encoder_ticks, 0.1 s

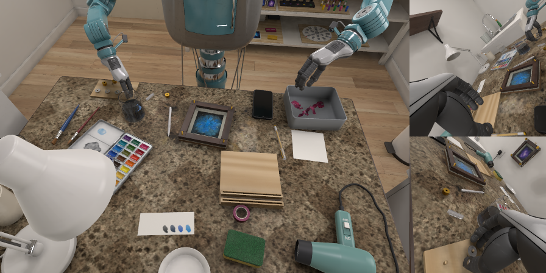R joints -1 48 -4 120 55 -62 -14, 406 -290 27, 0 0 -100, 79 61 0, 27, tips 15 25 125, 24 68 126, 6 68 126. L joints 28 85 -30 110 123 -35 -51, 473 325 186, 22 -26 -94, -61 71 -34, 36, tips 14 -21 124, 21 -72 126, 4 -72 125. Torso joints 269. Base. Camera 1071 98 672, -60 -8 -80, -12 99 0
2041,2592,2004,3417,2676,1338,1884,27,15,25,125,24,68,126,6,68,126,2369,3019,1709,3302,3452,1650,1469,36,14,-21,124,21,-72,126,4,-72,125,269,0,0,2048

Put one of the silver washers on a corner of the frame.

2039,2590,2003,3412,2675,1342,1880,27,15,25,125,24,68,126,6,68,126,2369,3019,1709,3302,3452,1650,1468,36,15,-21,124,21,-72,126,4,-72,125,269,0,0,2048
